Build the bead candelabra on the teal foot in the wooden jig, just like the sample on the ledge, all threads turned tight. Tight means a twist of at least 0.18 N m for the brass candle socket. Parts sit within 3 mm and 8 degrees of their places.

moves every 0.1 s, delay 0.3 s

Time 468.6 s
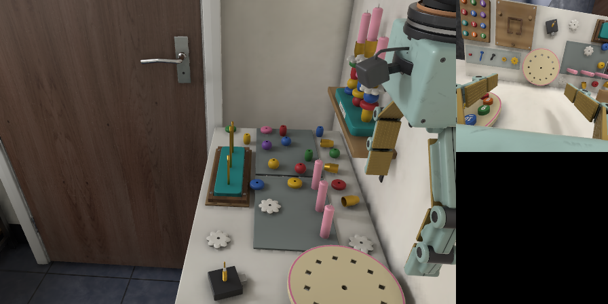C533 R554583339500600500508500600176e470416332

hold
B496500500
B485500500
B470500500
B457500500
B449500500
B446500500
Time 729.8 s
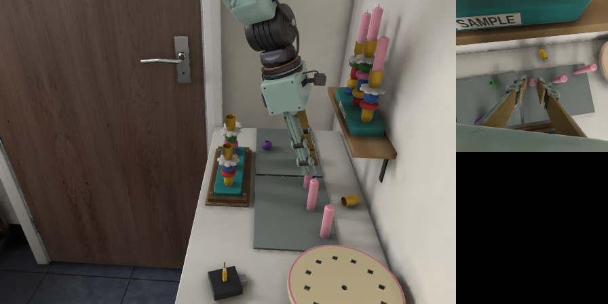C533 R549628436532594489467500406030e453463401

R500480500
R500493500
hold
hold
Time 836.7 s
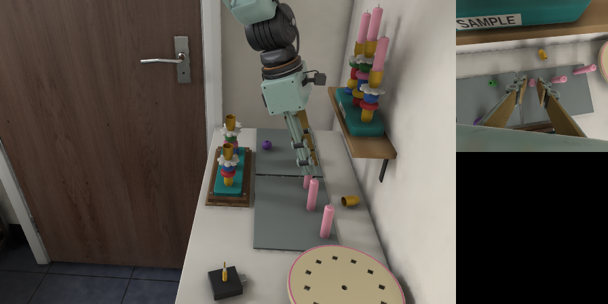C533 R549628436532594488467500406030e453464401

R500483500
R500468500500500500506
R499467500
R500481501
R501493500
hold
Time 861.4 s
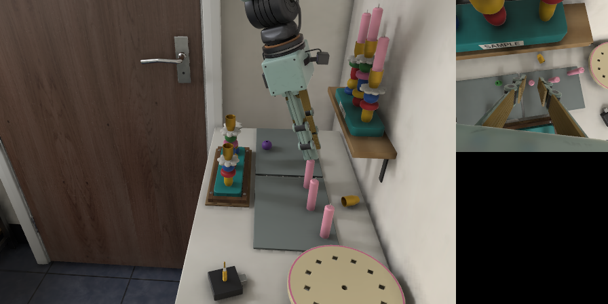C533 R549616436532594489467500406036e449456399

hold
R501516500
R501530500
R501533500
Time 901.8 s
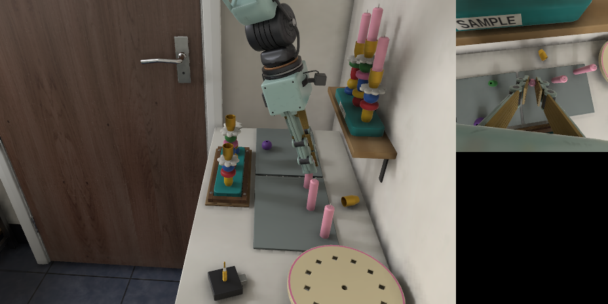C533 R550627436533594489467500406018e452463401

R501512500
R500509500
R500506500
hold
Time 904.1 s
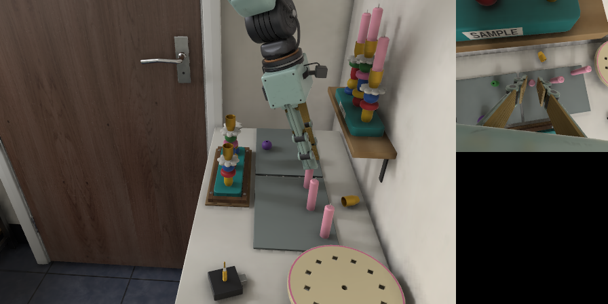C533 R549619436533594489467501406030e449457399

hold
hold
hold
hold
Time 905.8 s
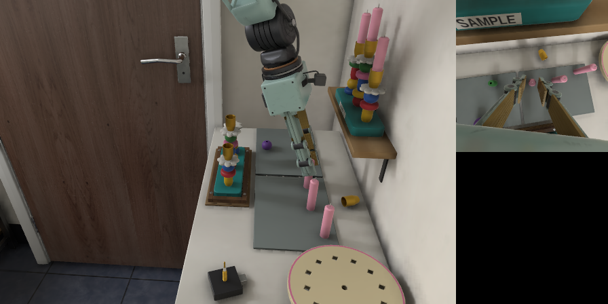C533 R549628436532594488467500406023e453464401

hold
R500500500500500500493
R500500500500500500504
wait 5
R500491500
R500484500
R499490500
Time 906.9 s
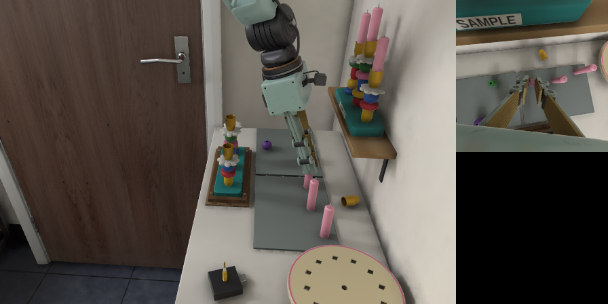C533 R549628436532594488467500406018e453464401

R500504500
R501512500
R501510500
R500506500
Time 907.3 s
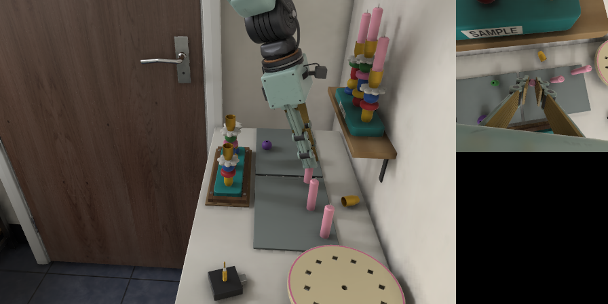C533 R549625436532594488467500406018e452462401

hold
hold
hold
R500501500500500500511
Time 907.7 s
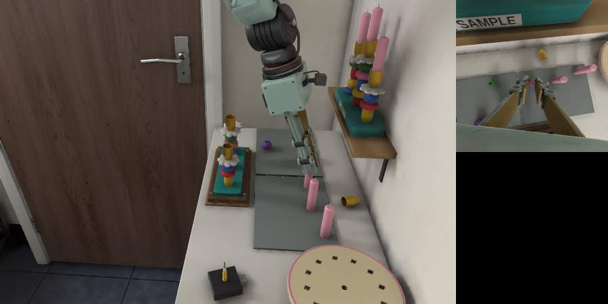C533 R549628436532594488467500406018e453464401

hold
R500500500
hold
hold
hold
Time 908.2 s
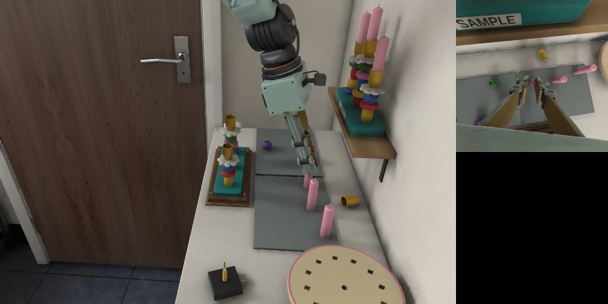C533 R549628436532594488467500406023e453464401

hold
hold
R500483500
R500468500500500500506
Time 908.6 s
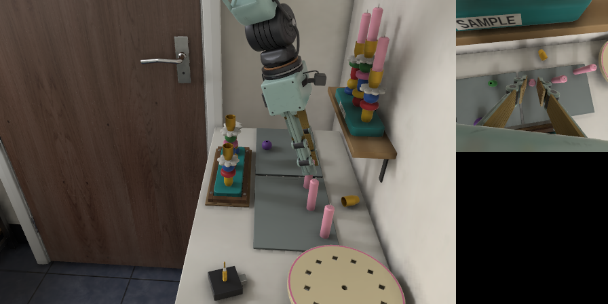C533 R549628436532594488467500406030e453464401

R499467500
R500481501500500501500
R500493500
hold
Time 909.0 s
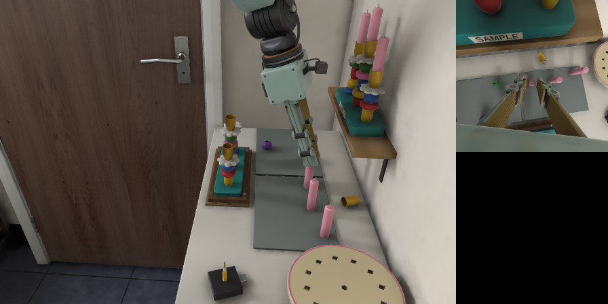C533 R549618436533594489467500406030e449457399

hold
hold
hold
hold
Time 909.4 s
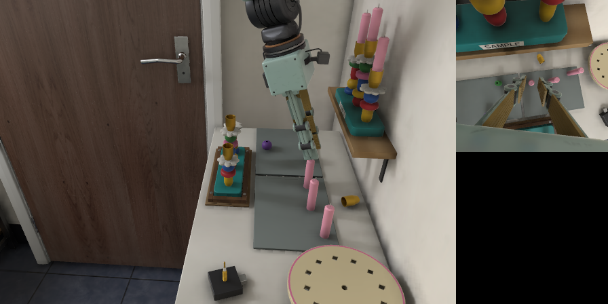C533 R549616436532594489467500406036e449457399

R500515500
R500529500
R501533500
R500522500
R500510500
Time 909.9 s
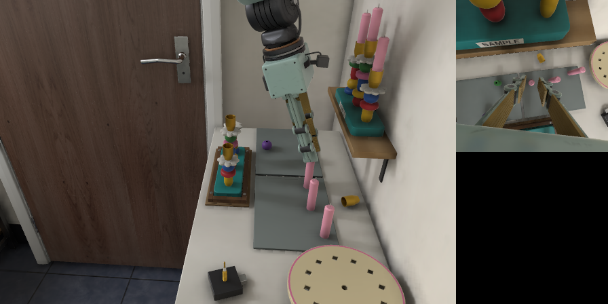C533 R549624436532594488467499406036e451460400

hold
hold
R500499500500500500478
hold
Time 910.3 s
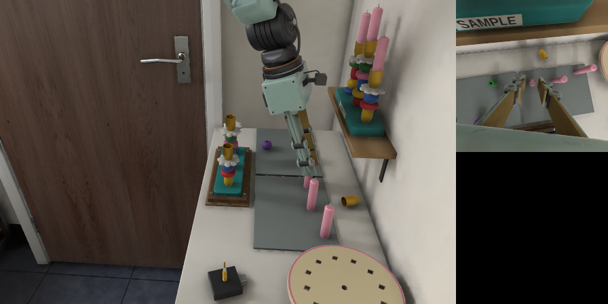C533 R549628436532594488467500406036e453464401

hold
hold
hold
hold
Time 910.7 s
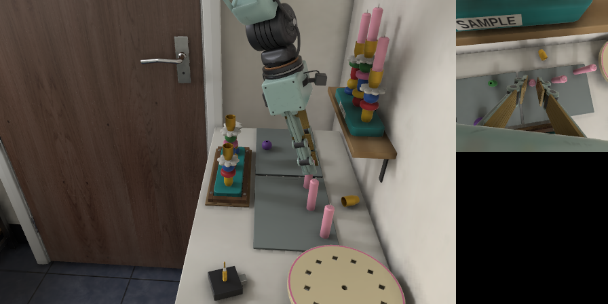C533 R549628436532594488467500406019e453464401

R500500500500500500493
R500500500500500500504
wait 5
R500491500
R500484500
R499490500
R501504500
R501512500500500500500
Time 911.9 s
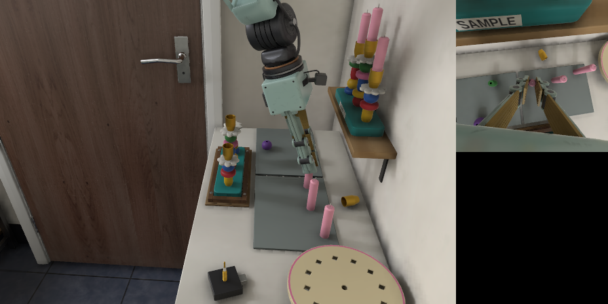C533 R550626436532594488467500406018e452462401

R500510500
R500506500
hold
hold
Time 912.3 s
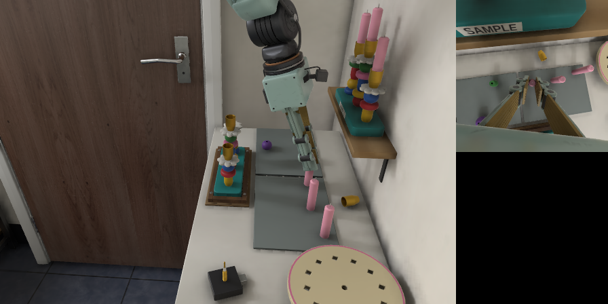C533 R549627436532594488467500406018e453464401

hold
hold
R500500500500500500511
hold
hold
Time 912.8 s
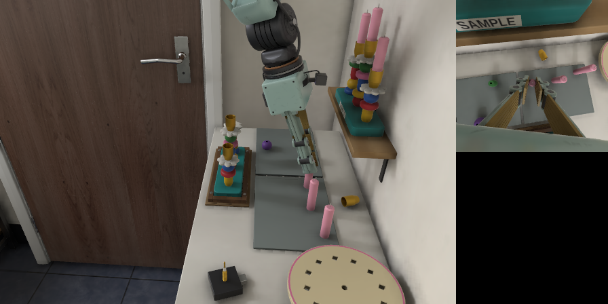C533 R550628436532594489467500406018e453464401

hold
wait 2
R500483500
R499468500500500500506
R499467500
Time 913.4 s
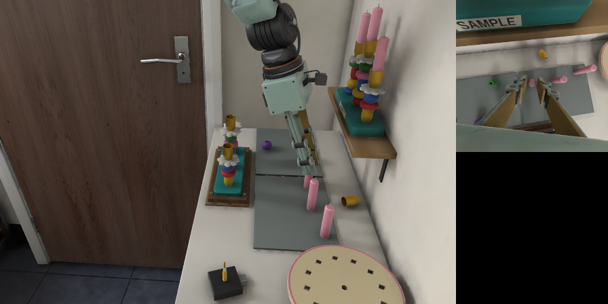C533 R550628436532594489467500406030e453464401

R500481501
R500494500
hold
hold
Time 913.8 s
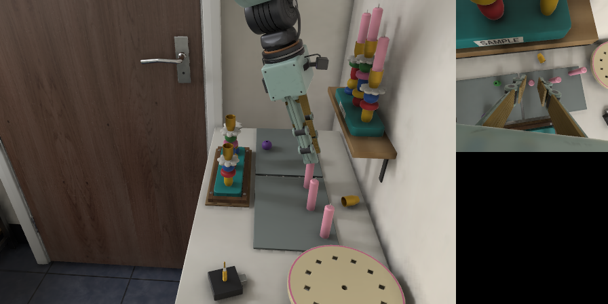C533 R549617436532594489467500406036e449457399

hold
hold
hold
R500515500
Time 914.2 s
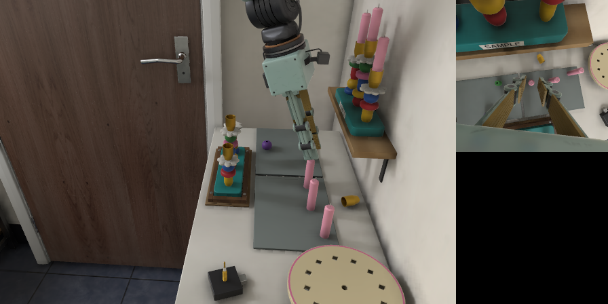C533 R549616436532594489467500406036e449456399

R500529500
R501533501
R500522500
R500510500
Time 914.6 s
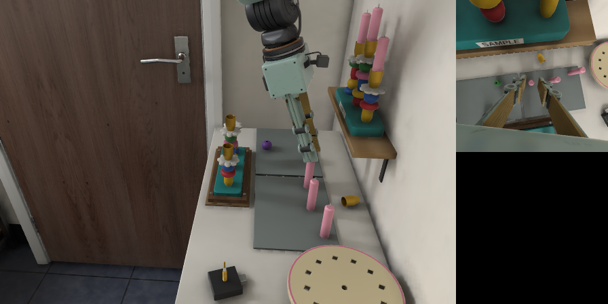C533 R549622436532594489467500406036e451460400

hold
hold
R500500500500500500478
hold
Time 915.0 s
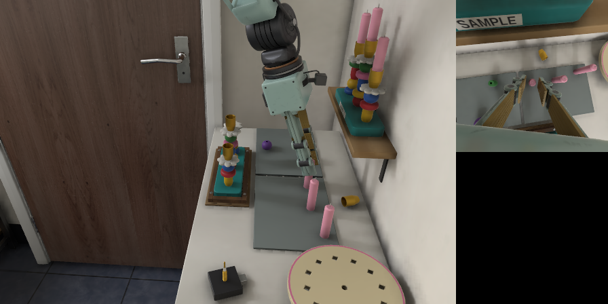C533 R549628436532594489467500406036e453464401

hold
hold
hold
hold
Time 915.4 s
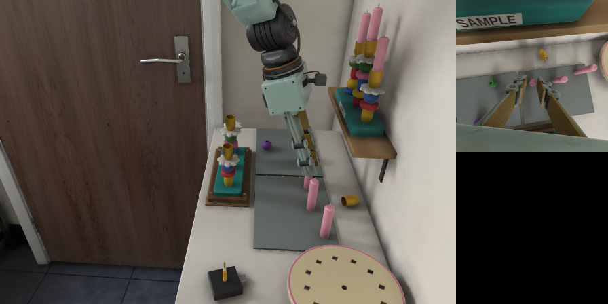C533 R549628436532594488467500406019e453464401

R500499500500500500493
R500500500500500500504
hold
R500500500
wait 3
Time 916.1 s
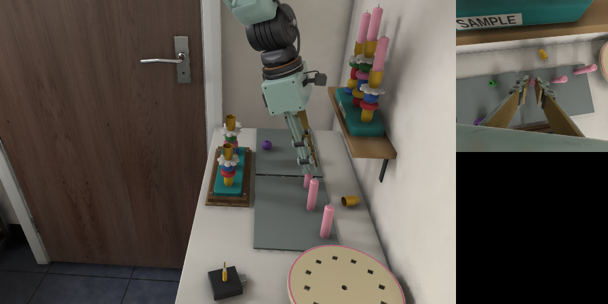C533 R549628436532594488467500406018e453464401

R500491500
R500484500
R499490500
R500504500
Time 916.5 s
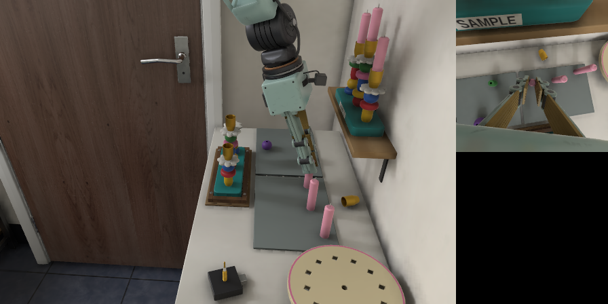C533 R550627436532594488467500406018e452463401

R501512500
R500510500
R500506500
hold
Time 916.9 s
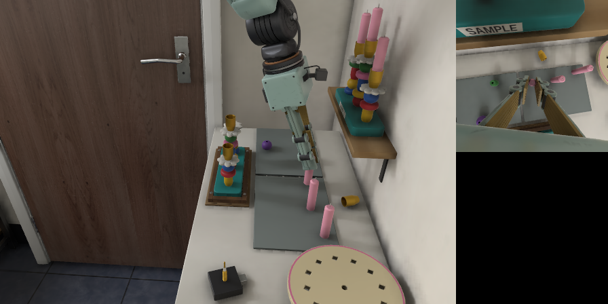C533 R549626436532594488467499406018e452463401

R500500500
hold
R500501500500500500511
hold
hold
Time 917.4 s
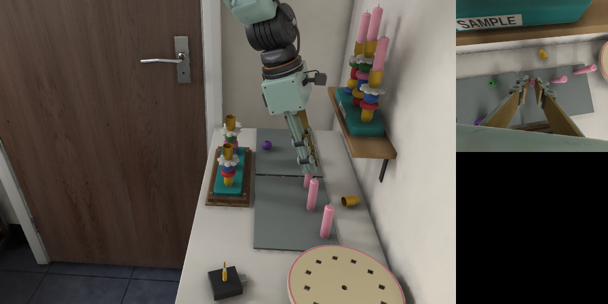C533 R549628436532594488467500406018e453464401

hold
hold
hold
hold
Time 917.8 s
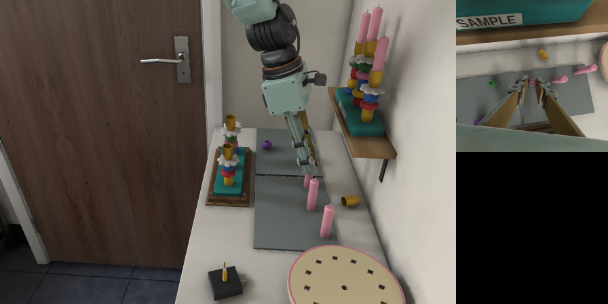C533 R549628436532594489467500406030e453464401

hold
R500482500
R500467500500500500506
R499466500
R500481500
R500494500
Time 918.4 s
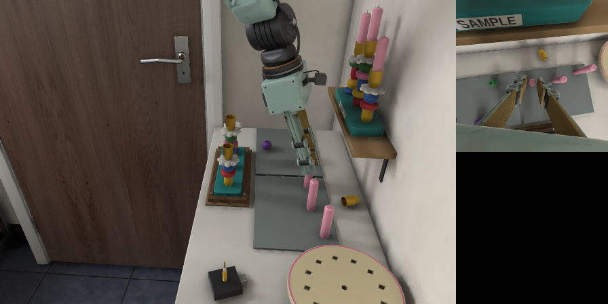C533 R549621436532594489467500406030e450459400

R500497500
hold
hold
hold
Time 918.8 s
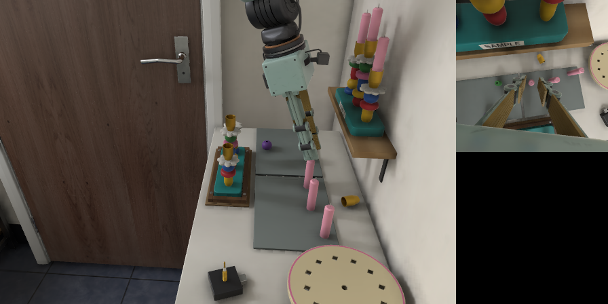C533 R549616436532594489467500406036e449456399

hold
R500515500
R500530500
R501533500
R500522500
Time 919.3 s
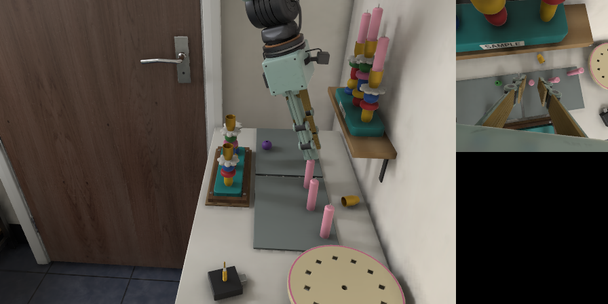C533 R549616436532594489467500406036e449458399

R500509500
R500505500
hold
R500500500500500500478
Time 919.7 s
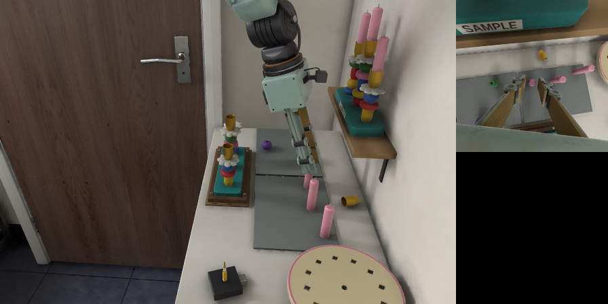C533 R549627436532594488467500406036e453464401

hold
hold
hold
hold
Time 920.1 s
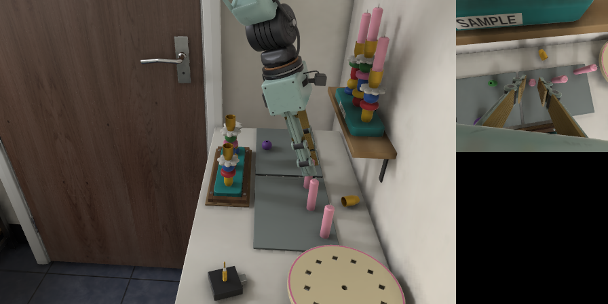C533 R549628436532594488467500406035e453464402

hold
hold
R500500500500500500493
R500500500500500500504
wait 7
R500490500
R500484500
R499490500
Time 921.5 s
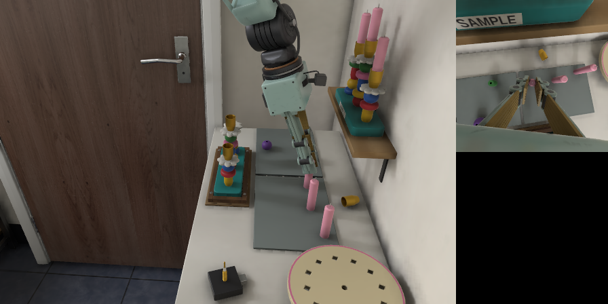C533 R549628436532594488467500406018e453464401

R500505500
R501511500500500500500
R500509500
R500506500
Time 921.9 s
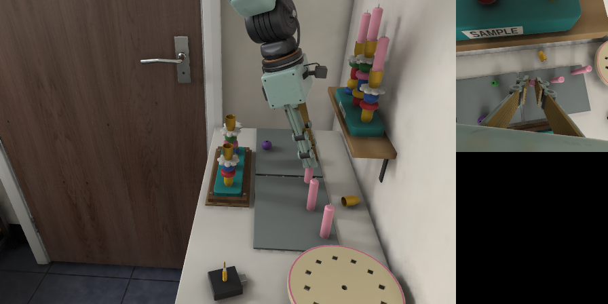C533 R549624436532594489467500406018e452462401

hold
hold
hold
R500501500500500500511
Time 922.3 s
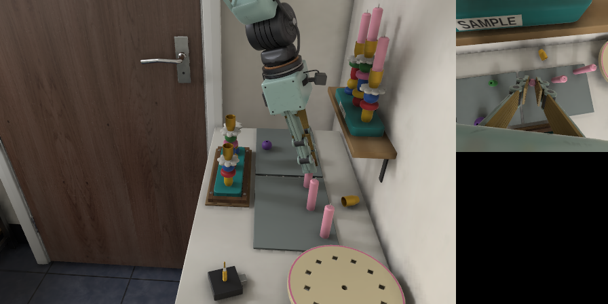C533 R549628436532594489467500406018e453464401

hold
R500500500
hold
hold
hold
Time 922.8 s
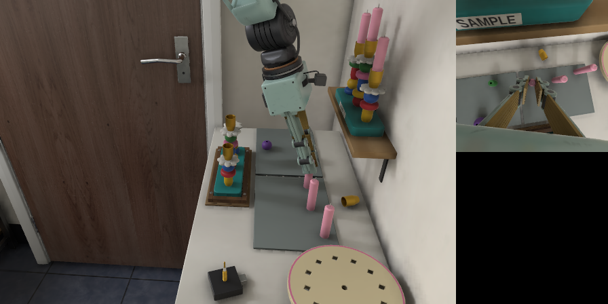C533 R549628436532594489467500406028e453464401

hold
hold
R500483500
R500467500500500500506
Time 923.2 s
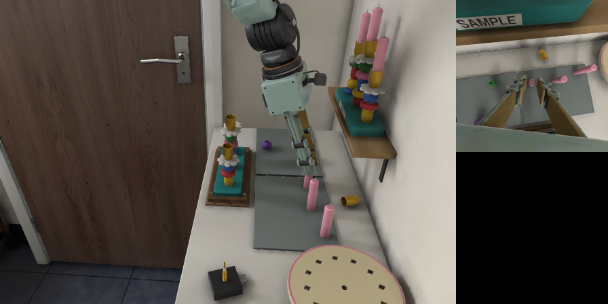C533 R549628436532594489467500406030e453464401

R499466500
R500481500
R500494499
hold
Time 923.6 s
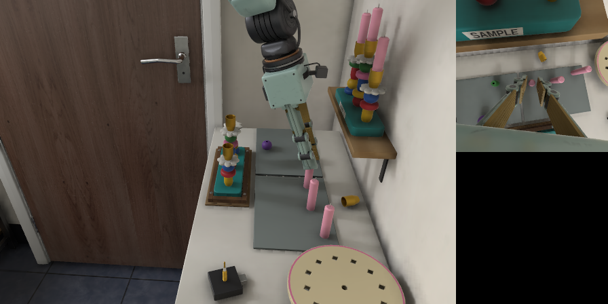C533 R549619436533594489467500406030e449457399

hold
R500500501
hold
hold
